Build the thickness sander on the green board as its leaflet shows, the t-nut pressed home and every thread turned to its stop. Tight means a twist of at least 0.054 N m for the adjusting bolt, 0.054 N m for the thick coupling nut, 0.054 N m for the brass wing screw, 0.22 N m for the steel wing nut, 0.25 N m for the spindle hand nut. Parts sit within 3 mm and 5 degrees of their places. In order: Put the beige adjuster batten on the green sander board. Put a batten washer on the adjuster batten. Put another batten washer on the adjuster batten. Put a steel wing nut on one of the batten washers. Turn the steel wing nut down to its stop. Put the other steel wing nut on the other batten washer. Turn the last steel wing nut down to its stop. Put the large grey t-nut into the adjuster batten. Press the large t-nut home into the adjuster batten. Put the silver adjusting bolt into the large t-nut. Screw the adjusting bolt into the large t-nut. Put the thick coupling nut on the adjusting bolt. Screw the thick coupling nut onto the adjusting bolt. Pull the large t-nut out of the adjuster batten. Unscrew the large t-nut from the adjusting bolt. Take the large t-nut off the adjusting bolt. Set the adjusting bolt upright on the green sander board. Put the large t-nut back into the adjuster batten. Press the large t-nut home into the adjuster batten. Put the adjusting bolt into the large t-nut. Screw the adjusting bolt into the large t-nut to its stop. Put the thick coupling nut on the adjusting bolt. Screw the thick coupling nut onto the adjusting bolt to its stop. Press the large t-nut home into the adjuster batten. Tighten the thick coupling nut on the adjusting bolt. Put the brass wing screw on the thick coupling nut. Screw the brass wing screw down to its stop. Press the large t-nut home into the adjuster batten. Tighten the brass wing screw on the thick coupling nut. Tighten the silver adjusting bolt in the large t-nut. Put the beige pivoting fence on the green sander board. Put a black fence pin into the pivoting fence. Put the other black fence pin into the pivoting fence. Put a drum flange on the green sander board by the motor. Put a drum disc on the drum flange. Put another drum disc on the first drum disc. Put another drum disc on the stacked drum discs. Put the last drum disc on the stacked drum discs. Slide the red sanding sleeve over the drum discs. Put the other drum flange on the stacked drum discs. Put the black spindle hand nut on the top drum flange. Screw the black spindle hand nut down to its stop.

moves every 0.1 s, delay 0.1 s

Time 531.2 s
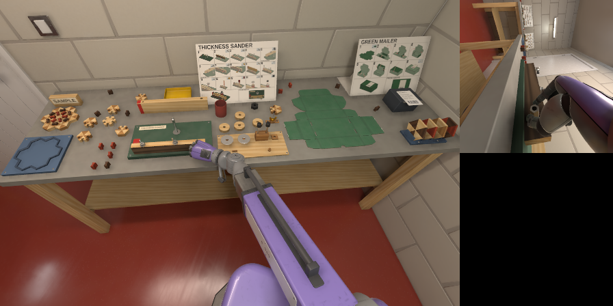C552 R456683395470560574407464492006t515528622i515567623m506533577r492530570l482531562e506652340

R497498499504500461500m500501505r499501503l500501502
R497499499504500462500r499501503l500501502
R497499499503501460500m500501503r500501503l500501502
R496500499504501457500m500501502l500501502
R497502499504501454500m500502502r500500502l500501502
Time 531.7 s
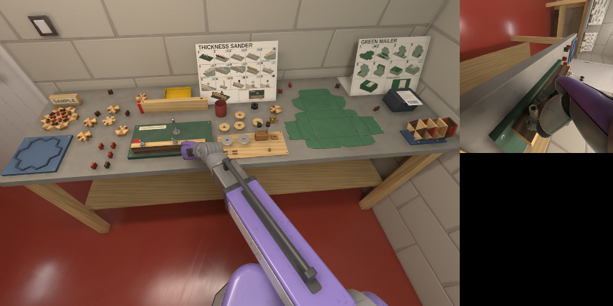C552 R456683395512561578405530491010t515526622i515569623m506534585r491531575l482532566e488636339

R497503499504501451500r500500502l500500504
R498503499504502454500
R498502499504502461500l500500501
R500502498502501476500l501500501
R501501498500501489500
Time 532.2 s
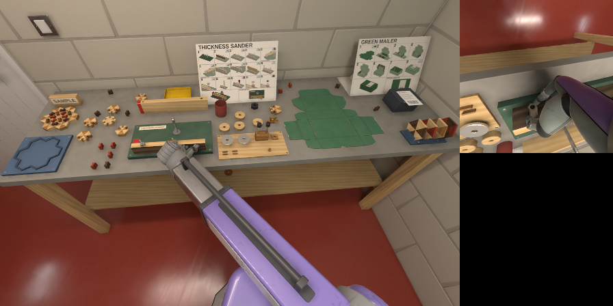C552 R456682395549531581451587497011t515526622i515568623m506536587r491532578l482532570e458637339

hold
R501501499500500499500
Ri500502500
hold
R501500500
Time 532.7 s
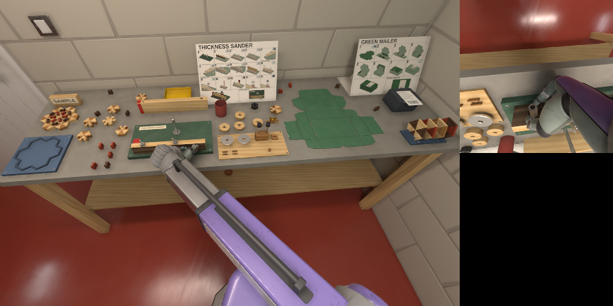C552 R456683395552525582460592497010t515526622i515567623m506536587r491532578l482532570e455639338

hold
Ri500504500
Rt500504500i500498500
Rt500506500i500496500
Ri500495500
Rt500501500i500499500
Rt501506498i501494499m500499498r500499498l500500499
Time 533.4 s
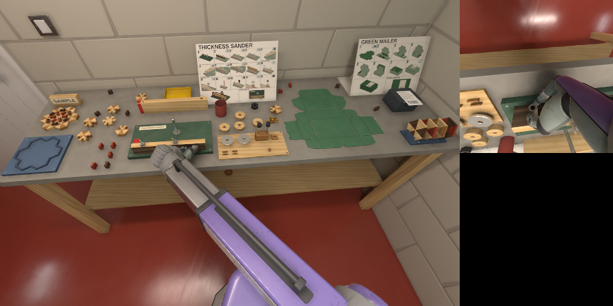C552 R456683395552525581460592497003t515531622i516563622m506536587r491532578l482532570e455639339

Rt501507498i501494499m500498496r500499496l501499497
R502498500499500508500i501494499m500498496l501499496
R503497500498500523500i501494499m500498496r500499496l502499496
R504496499496500537500m500498496r500499496l501500497
R505496499496499543500m500499496r500499496l501500497
R506496500496499544500i500496499m500499496r500499496
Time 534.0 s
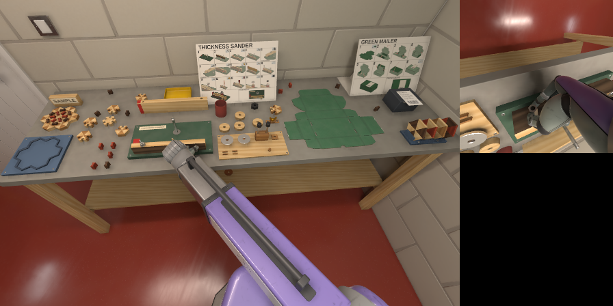C552 R456683395540544580431572494000t515532622i516561622m507533580r492530573l483531565e465635339

R506496500496500544500t501505499i500498500m500500497r500499496l501500498
R506497500496500543500t501504499i500499500m500500499r500500498l500501500
R506498500497500541500t501503499m500501502r499500500l500501502
R506499501497500540500t502503499i499500500m500501503r500501502l500501503
R506500501497500539500m500501504l500500504
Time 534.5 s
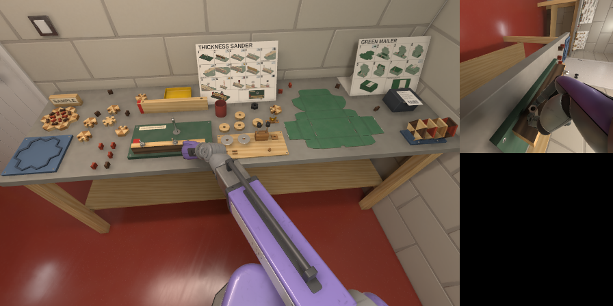C552 R456682395499564577401508492000t514532622i516561622m507533579r492530571l482531563e493638339

R506501501497499539500t502506499i500498500r500500501
R506501500497499540500t502507498i501495499m500500499r500500499l501500501
R505501501497500542500t502507498i501494499m500500497r500499497l501500498
R504501501497500540500m500499496r500499496l501500497
R504501501498500535500t502507498m500499497r500499496
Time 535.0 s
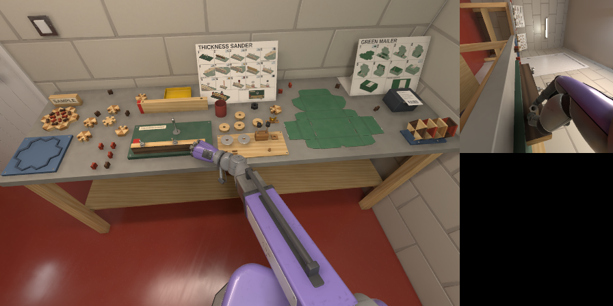C552 R457683395457553573418443493000t515533622i516561622m507534579r492530572l482531564e509657340

R504501501499501523500t501506498r500500497
Rt501505499i500497500
Rt500504499i500498499m500500501r499500500l501500501
Rm500501502r499500501l501501502
Rm500501503r500500502
Rt500506498i500495499r500500501
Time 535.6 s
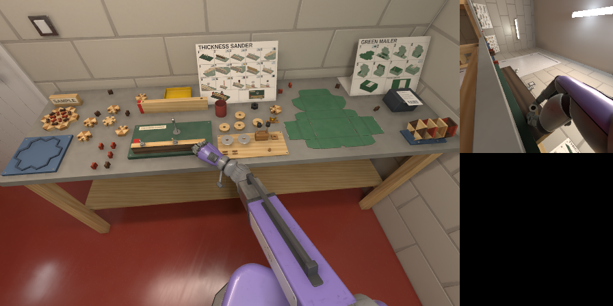C552 R457683395445541573435424495000t516533622i516562622m507534579r492530571l482531563e512670341

Ri501494499m500500499r500500499
Rt500506498r500500497l501500499
Rm500499497
Rt500504499i500496499m500500499r500500498
Rt500501500i500499500m500500501r500500501l500500501
Rt500499500i500501500
Ri500501500
R499498499501499493500t500499500i500501500
R497497498502499475500t500498500i500501500
R496497498503500460500t500496500i499504500
R498496498504500456500t500494500i499506501m500501504r500501503l500501502
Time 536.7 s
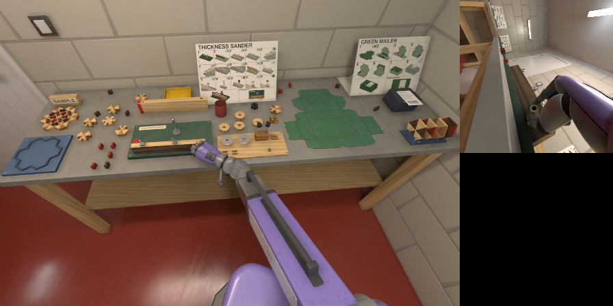C552 R457683395454551573421439493002t516531622i516564623m507534579r492530571l482531563e511665341

R498496499504500458500m500501503r499501503l500500504
R498497499504500460500i500502500m500501503r499500504l500500505
R496498499504501461500t499499500m500501503r499501503l500500504
R496498499504501461500m500501503r500501503
R496499499504500460500m500501503l500501502
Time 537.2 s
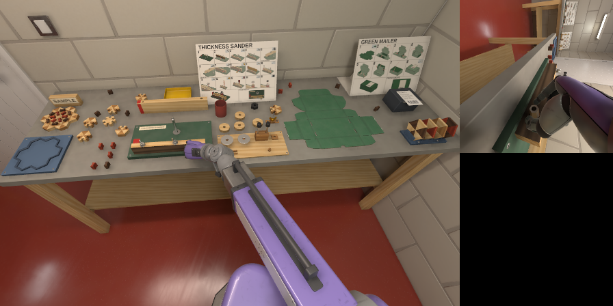C552 R456683395497564577401506491011t515526622i515568623m507535583r491531576l482531568e498642339

R497500499503500458500m500501503l500501502
R497502499504501455500
R497503499505502451500
R498503499505502453500
R499502499503502458500
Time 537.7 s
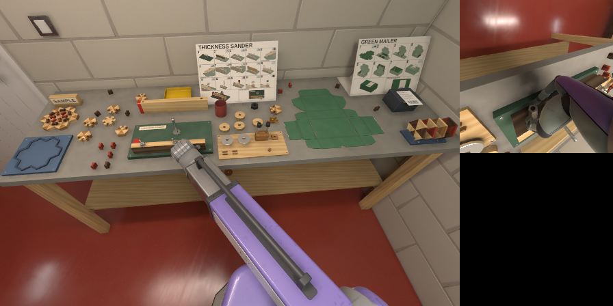C552 R456683395540543581432573495012t515526622i515569623m507536587r491532578l482532570e471635338

R499502498502501472500
R500502498501501486500
Ri499502500
R502501499499500499500
hold
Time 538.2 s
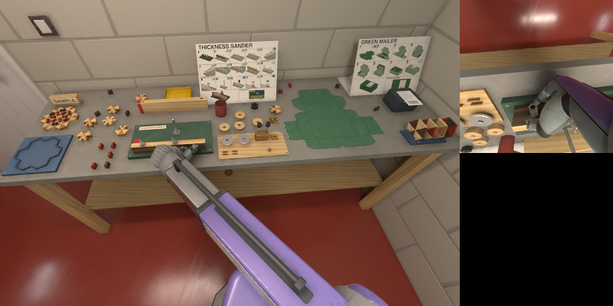C552 R456683395552525581460591498011t515526622i515567622m507536587r491532578l482532570e455639338

R501500500
Rt500503500
Rt500505500i500500501
Rt500505500i500496500
Rt500505500i500499500
Rt500504500i500497500
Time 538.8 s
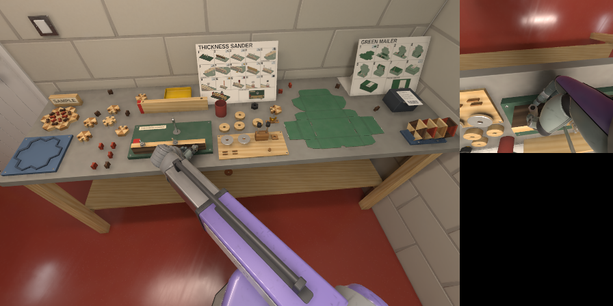C552 R456683395552526581460591497005t515530622i515565623m507536587r491532578l482532570e455639339

Rt500502500
R501499499500500506500t501505498i501494499m500499497r500499497l501500498
R502497500498500524500m500498496r500499496l501499496
R504496500496500541500t501507498i501494499m500498496r500499496l502499496
R506495500495499549500m500498496r500499496l501499496
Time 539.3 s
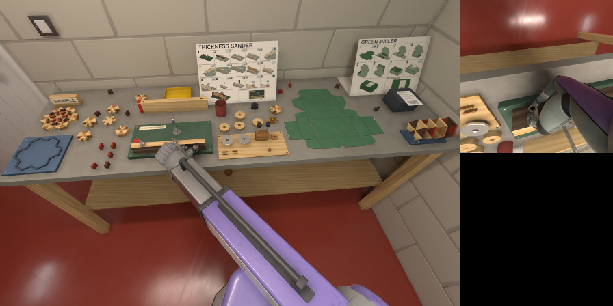C552 R456683395546537581442582496001t515532622i516562622m507535584r492531575l482532567e459637339

R506495500495499550500i500496499m500498496r500499496l501500497
R506496500496499547500t501506499i500498500m500499496r500499496l501500497
R506497500496500543500t501505499i500499500r500499496
R506499500497500540500t501504499i500501500m500501499r500500498l500500501
R506500501497500539500m500501501r500501500l500500503
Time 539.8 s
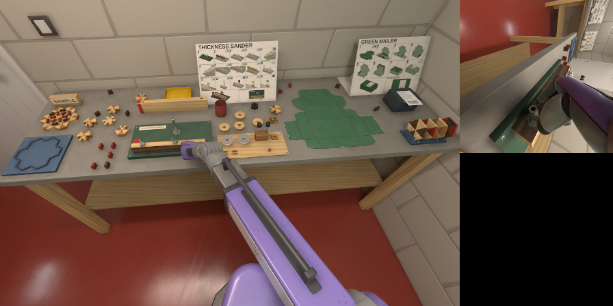C552 R456682395504564577402516492000t514532622i516561622m507533579r492529571l483531562e490637339

R506500501497500539500t502503499m500501502r500501502
R506500501497500541500t502505499i500499500m500501503l500501504
R506501501497500544500t502507498i500496499m500500501l501501501
R506501501497500543500m500500498r500499497l501500499
R505501501497500540500t502508498i501494499m500499496r500499496l501500498
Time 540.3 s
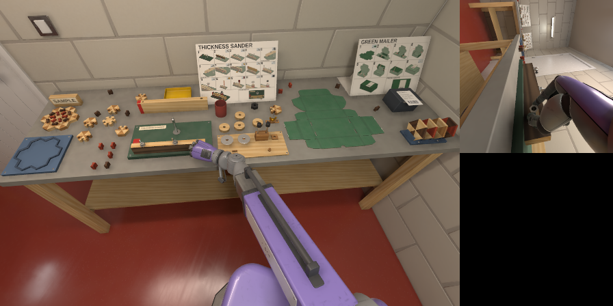C552 R457683395461556573415449493000t515533622i516562622m507534581r492530573l483531565e508655340

R504501501499500529500t502507498r500499496l501500498
R503500501500500514500m500499497r500500496l501500498
R501499500
R501499500500500501500t500505498i500496499
Rt500504499i500497500m500500501r499500500l500500502
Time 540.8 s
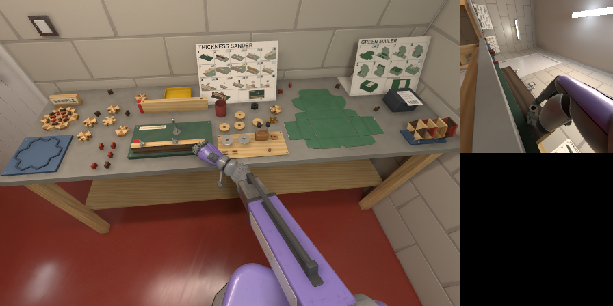C552 R457683395445542572435424494000t516533622i516561622m507533576r492530569l483531561e512670342

R501499500i500498500m500501503r499500502l500500503
Rt500502500i500499500l500500502
Rt500501500i500499500m500500499r500500499l501500500
Rt500500499i500499500r501500498l501500498
Rt500499499i500501500
R500499499500500496500t500499500
R498498498502500478500t500499500i500501500
R496497498504500461500t500497500i499503500
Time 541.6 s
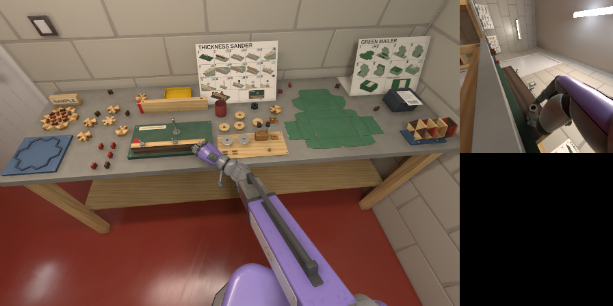C552 R457683395446544572432426494002t516532622i516563622m507533576r493530569l483531561e512669342

R497496498504500455500t500494500i499506501m500501503r499500503l500500502
R498496499504500458500t499495500m500502507
R498496499504500460500i500503500m500501503r499502505l500500502
R497498499504500461500m500501503r500501503l500500505
R496498499503501462500m500501503r500501505l499502507
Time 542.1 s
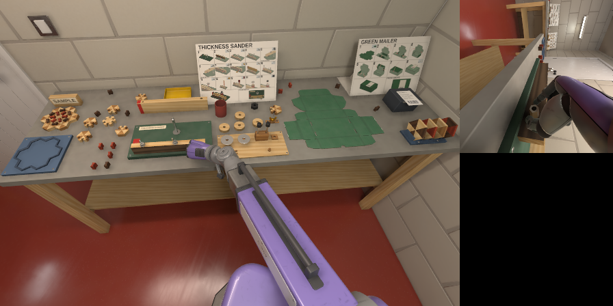C552 R456683395487564576401490491010t515526622i515569623m507535581r492531574l483531563e502646340

R496499499503501461500
R497500499504501458500m499501503
R497502499504501455500m499501502l500501502
R497502499504501452500m500501502
R497503499504501452500m500500502
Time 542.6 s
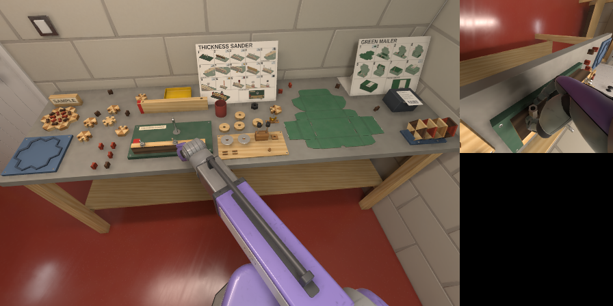C552 R456683395530552580419558493012t515526622i515569623m506536585r492531578l482533570e479635339

R498502499504501456500
R499502498503501468500
R501502498501501484500
R502502498500501495500
hold
